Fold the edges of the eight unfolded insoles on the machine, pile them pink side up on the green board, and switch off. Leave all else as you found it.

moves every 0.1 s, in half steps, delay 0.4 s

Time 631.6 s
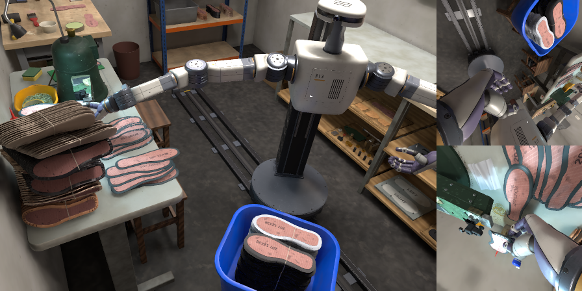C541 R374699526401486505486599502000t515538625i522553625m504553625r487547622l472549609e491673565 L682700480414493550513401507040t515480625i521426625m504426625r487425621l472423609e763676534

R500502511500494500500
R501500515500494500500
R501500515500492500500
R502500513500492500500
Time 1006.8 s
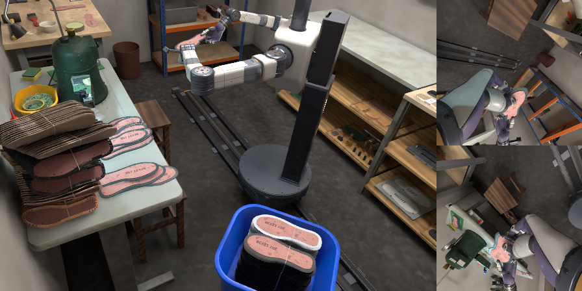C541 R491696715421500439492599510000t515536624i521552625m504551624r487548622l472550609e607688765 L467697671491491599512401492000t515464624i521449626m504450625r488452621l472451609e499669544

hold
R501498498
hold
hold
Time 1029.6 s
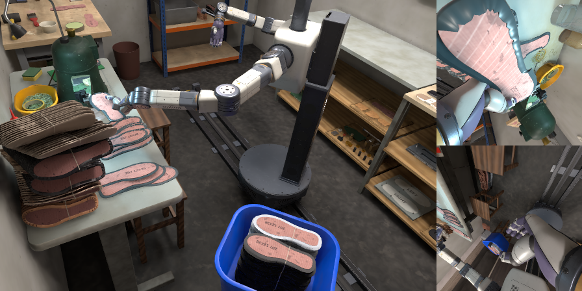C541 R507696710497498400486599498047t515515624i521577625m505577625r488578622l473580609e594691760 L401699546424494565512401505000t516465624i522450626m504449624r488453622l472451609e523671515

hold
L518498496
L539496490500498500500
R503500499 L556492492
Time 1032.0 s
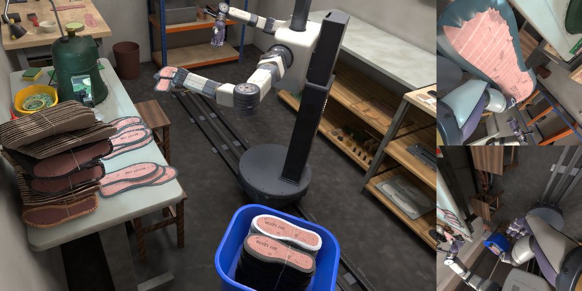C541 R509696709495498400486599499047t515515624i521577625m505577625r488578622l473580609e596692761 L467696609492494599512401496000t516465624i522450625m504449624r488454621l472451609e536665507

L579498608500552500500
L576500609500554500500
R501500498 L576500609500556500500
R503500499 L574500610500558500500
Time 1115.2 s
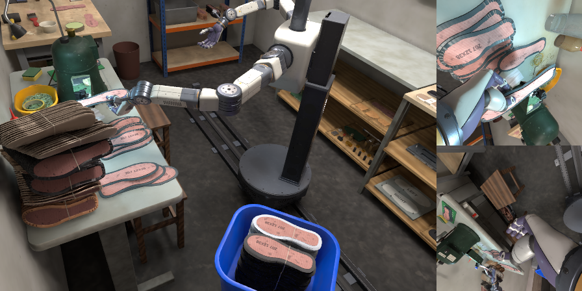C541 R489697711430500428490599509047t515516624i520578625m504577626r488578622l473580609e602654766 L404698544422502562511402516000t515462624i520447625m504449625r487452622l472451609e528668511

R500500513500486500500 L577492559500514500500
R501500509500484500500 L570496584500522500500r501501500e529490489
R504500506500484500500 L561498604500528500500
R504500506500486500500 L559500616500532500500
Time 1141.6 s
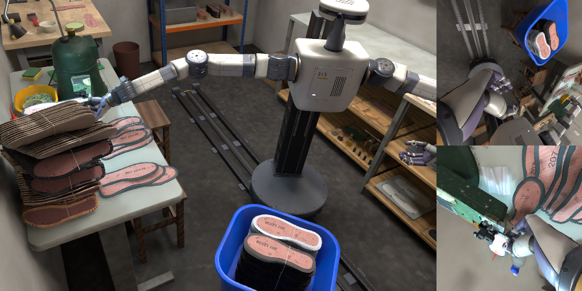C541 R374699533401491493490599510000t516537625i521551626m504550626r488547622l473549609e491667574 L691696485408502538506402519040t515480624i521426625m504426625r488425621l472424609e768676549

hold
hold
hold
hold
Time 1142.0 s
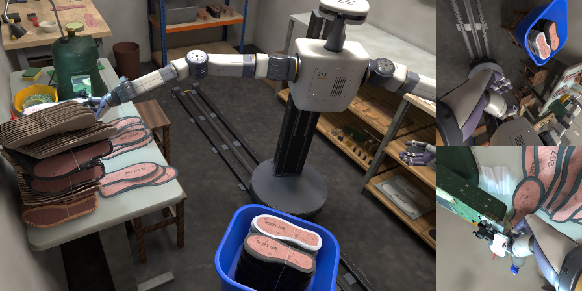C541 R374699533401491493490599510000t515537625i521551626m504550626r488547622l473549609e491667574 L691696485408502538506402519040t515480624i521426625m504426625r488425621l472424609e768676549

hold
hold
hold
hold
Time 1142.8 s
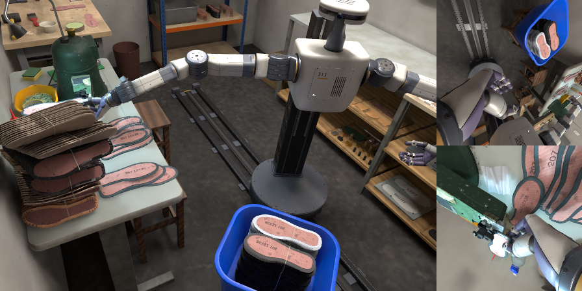C541 R374699533401491493490599510000t515537625i521551626m504550626r488547622l473549609e491667574 L691696485408502538506402519040t515480624i521426625m504426625r488425621l472424609e768676549

hold
hold
hold
hold
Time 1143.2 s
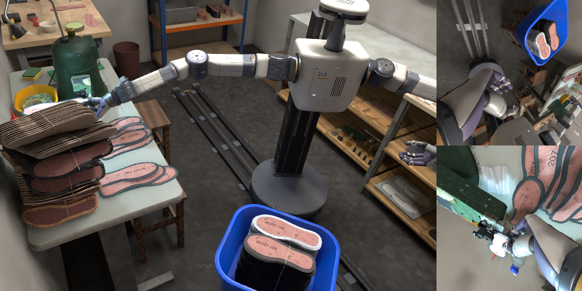C541 R374699533401491493490599510000t515537625i521551626m504550626r488547622l473549609e491667574 L691696485408502538506402519040t515480624i521426625m504426625r488425621l472424609e768676549

hold
hold
hold
hold
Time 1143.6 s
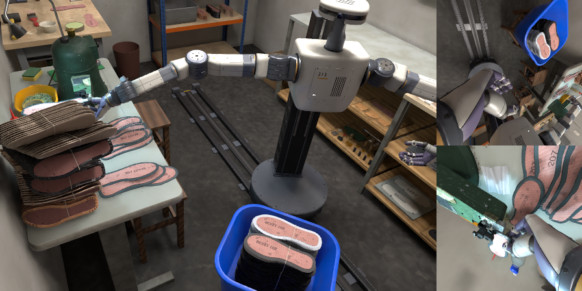C541 R374699533401491493490599510000t515537625i521551626m504550626r488547622l473549609e491667574 L691696485408502538506402519040t515480624i521426625m504426625r488425621l472424609e768676549

hold
hold
hold
hold
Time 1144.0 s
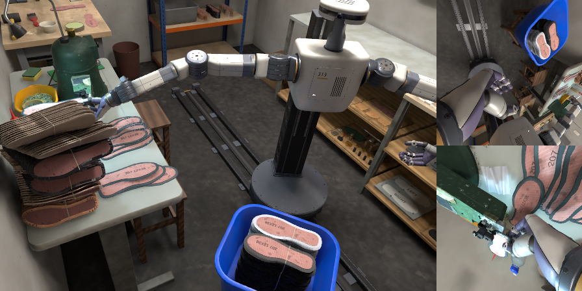C541 R374699533401491493490599510000t515537625i521551626m504550626r488547622l473549609e491667574 L691696485408502538506402519040t515480624i521426625m504426625r488425621l472424609e768676549

hold
hold
hold
hold
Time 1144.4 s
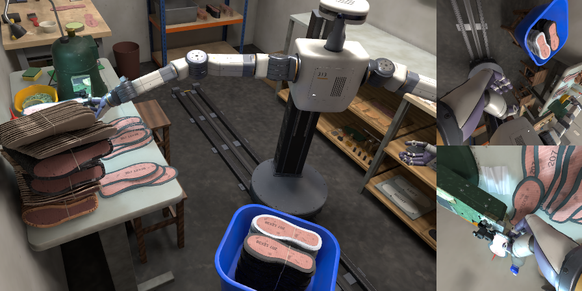C541 R374700533401491493490599510000t515537625i521551626m504550626r488547622l473549609e491667574 L691696485408502538506402519040t515480624i521426625m504426625r488425621l472424609e768676549

hold
hold
hold
hold
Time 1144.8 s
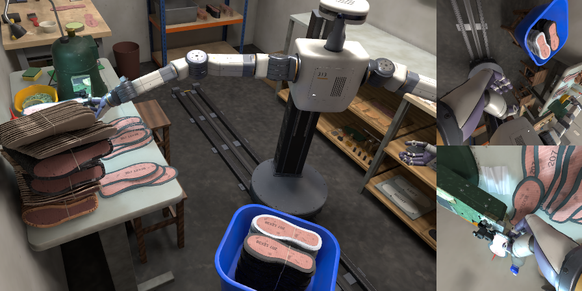C541 R374700533401491493490599510000t515537625i521551626m504550626r488547622l473549609e491667574 L691696485408502538506402519040t515480624i521426625m504426625r488425621l472424609e768676549

hold
hold
hold
hold
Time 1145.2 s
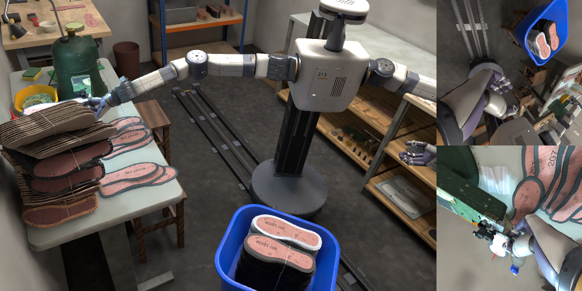C541 R374699533401491493490599510000t515536625i521551626m504550626r488547622l473549609e491667574 L691696485408502538506402519040t515480624i521426625m504426625r488425621l472424609e768676549

hold
hold
hold
hold
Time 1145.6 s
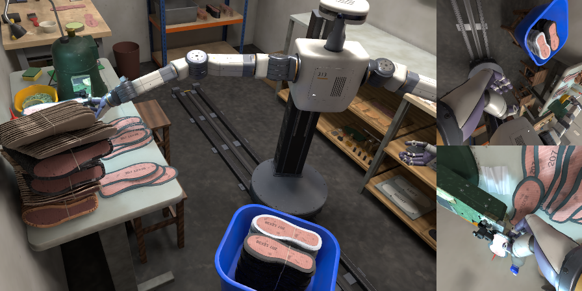C541 R374699533401491493490599510000t515537625i521551626m504550626r488547622l473549609e491667574 L691696485408502538506402519040t515480624i521426625m504426625r488425621l472424609e768676549

hold
hold
hold
hold
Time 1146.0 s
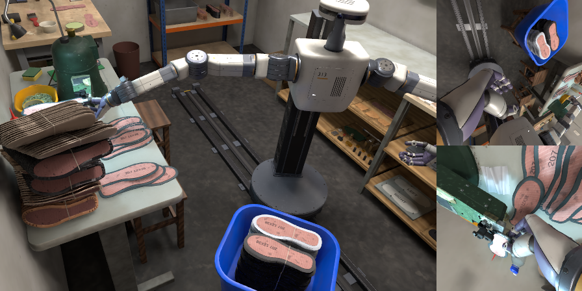C541 R374699533401491493490599510000t515537625i521551626m504550626r488547622l473549609e491667574 L691696485408502538506402519040t515480624i521426625m504426625r488425621l472424609e768676549

hold
hold
hold
hold
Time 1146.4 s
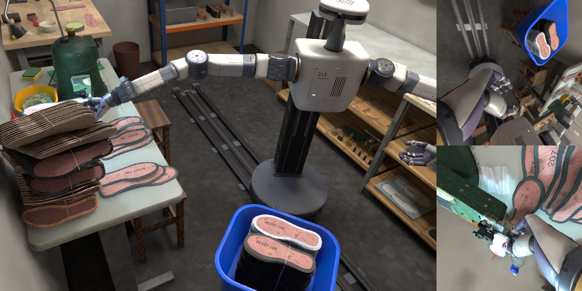C541 R374699533401491493490599510000t515537625i521551626m504550626r488547622l473549609e491667574 L691696485408502538506402519040t515480624i521426625m504426625r488425621l472424609e768676549

hold
hold
R499502502500498500500
R501500504
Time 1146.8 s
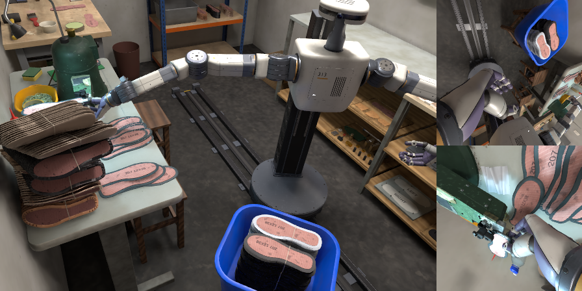C541 R374699533401491493490599510000t515537625i521551626m504550626r488547622l473549609e491667574 L691696485408502538506402519040t515480624i521426625m504426625r488425621l472424609e768676549

R502500507
R504500506
R507500505
R508500501
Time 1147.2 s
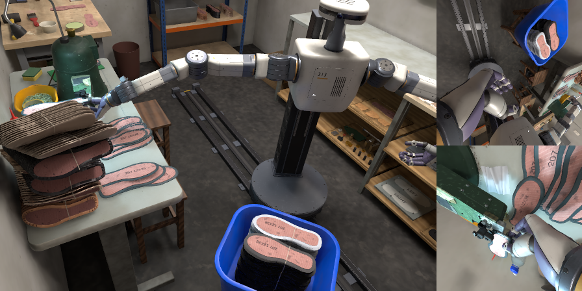C541 R374700533401491493490599510000t515537625i521551626m504550626r488547622l473549609e491668575 L691696484408502538506402519040t515480624i521426625m504426625r488425621l472424609e768676549

R511500500499502502500
R511500500500504500500
R513500500
R512500502500502500500
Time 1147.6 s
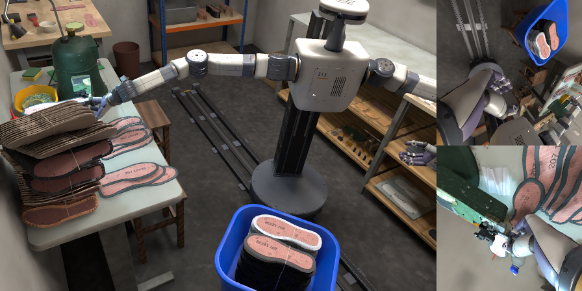C541 R375699534401491492490599510000t515537625i521551626m504550626r488547622l473549609e491668578 L691696485408502538506402519040t515480624i521426625m504426625r488425621l472424609e768676549

R512500502
R511502504
R513500505
R513500506500502500500
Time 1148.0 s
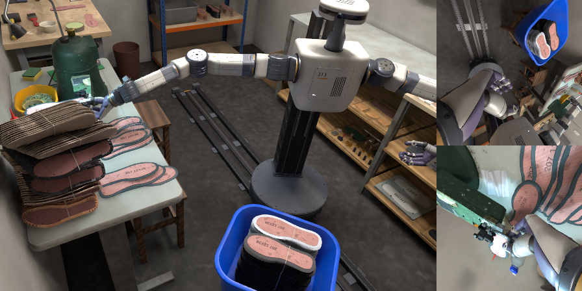C541 R377700534401491494490599510000t515536625i521551626m504550626r488547622l473549609e491669580 L691696484408502538506402519040t515480624i521426625m504426625r488425621l472424609e768676549

R511500504
R509502503500508500500
R508500501500520500500
R506502500500530500500
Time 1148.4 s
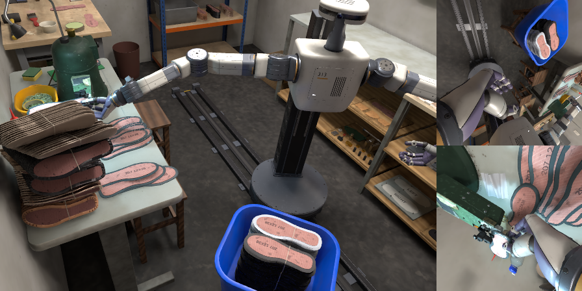C541 R379700535401491494490599510000t515537625i521551626m504550626r488547622l473549609e491669582 L691696484408502538506402519040t515480624i521426625m504426625r488425621l472424609e768676549

R506500496500534500500
R508500496500532500500
R510498495500530500500
R508500496500520500500
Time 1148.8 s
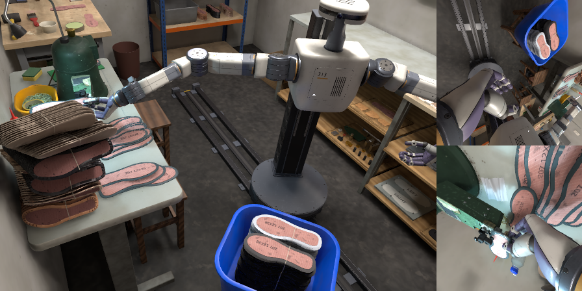C541 R381699536400491503491599511000t515536625i521551626m504550626r488547622l473549609e491668579 L691696485408502538506402519040t515480624i521426625m504426625r488425621l472424609e768676549

hold
R503500499
hold
hold
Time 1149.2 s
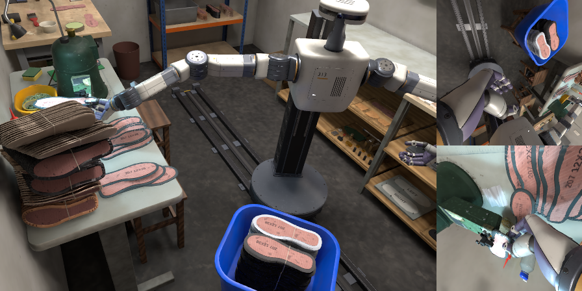C541 R383700536403491522493599513000t515536625i521551626m504550626r488547622l473549609e491667570 L691696485408502538506402519040t515480624i521426625m504426625r488425621l472424609e768676549

hold
R508500501500504500500
R516500503500508500500
R523502506500502500500
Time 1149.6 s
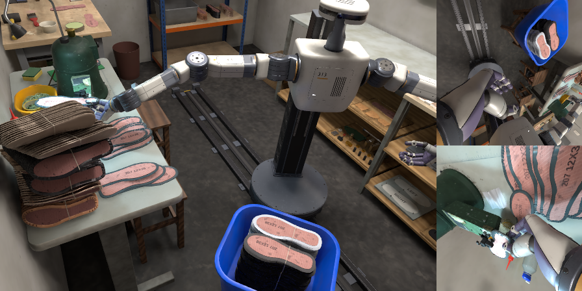C541 R383699536404491526494599513000t515537624i521551626m504550626r488547622l473549609e491666567 L691696485408502538506402519040t515480624i521426625m504426625r488425621l472424609e768676549

R526502509500494500500
R527502514500488500500t500516494
R526502516500488500500
R526500517499486502500e504520567
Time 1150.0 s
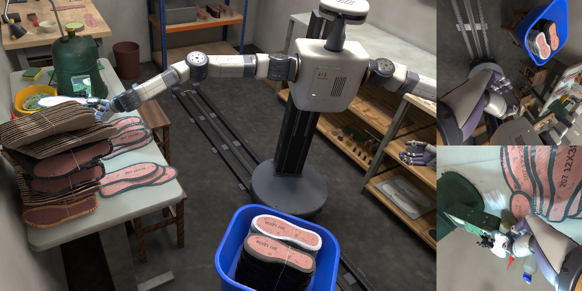C541 R385700536405491529494599513000t515537624i521551626m504550626r488547622l473549609e491666569 L691696485408502538506402519040t515480624i521426625m504426625r488425621l472424609e768676549

R528502518500486500500e507522566
R527500520500484500500e509522565
R526502522500482500500e513518566
R526500524500480500500e518518570
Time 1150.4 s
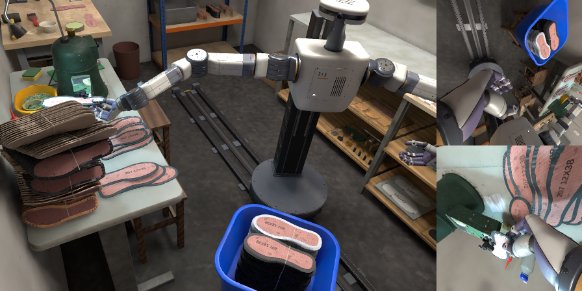C541 R390700539403491521493599512000t515536624i521551626m504550626r488547622l473549609e491669583 L691696485408502538506402519040t515480624i521426625m504426625r488425621l472424609e768676549

R525502526500480500500
R524500523499482502500
R525502519502486501500
R523500514502490501500
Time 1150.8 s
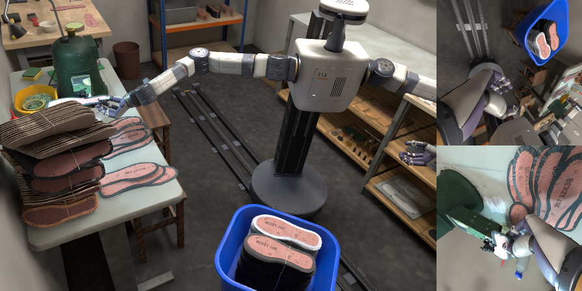C541 R395700542401491511492599511000t515536624i521551626m504549626r488547622l473549609e493672593 L691695484408502538506402519040t515480624i521426625m504426625r488425621l472424609e768677549

R524500510500494500500
R523500508
R523500506500498500500
R519500500500502500500
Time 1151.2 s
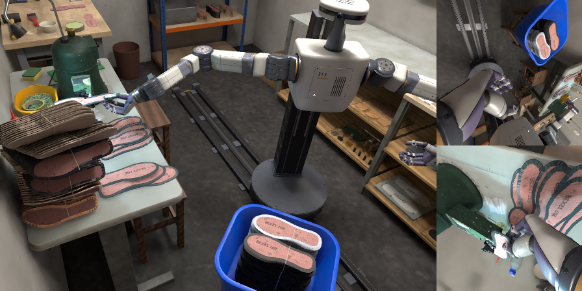C541 R400700546400491498491599511000t515536624i521551626m504550626r488547622l473549609e498675607 L691696485408502538506402519040t515480624i521426625m504426625r488425621l472424609e768676549

R520500498500506500500
R519500494500510500500
R520500492500510500500
R519502488500512500500
